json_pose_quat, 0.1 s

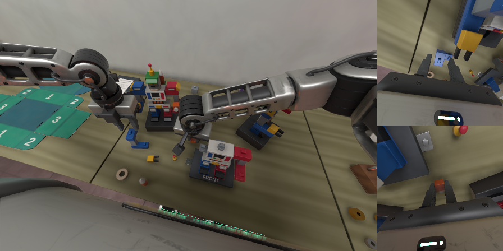R 361 49 25, 21 -1 -98, 5 100 0, 21. L 319 268 99, 0 0 -100, 18 -98 0, 41. Base. Head 12 54. Camera 112 15 456, 58 12 -81, 21 -98 0
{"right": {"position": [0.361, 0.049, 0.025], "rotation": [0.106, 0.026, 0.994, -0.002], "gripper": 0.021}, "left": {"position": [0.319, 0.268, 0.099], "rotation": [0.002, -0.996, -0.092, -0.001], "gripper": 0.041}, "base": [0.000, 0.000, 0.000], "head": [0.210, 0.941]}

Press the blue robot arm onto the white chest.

{"right": {"position": [0.362, 0.048, 0.045], "rotation": [0.105, 0.089, 0.990, -0.008], "gripper": 0.000}}
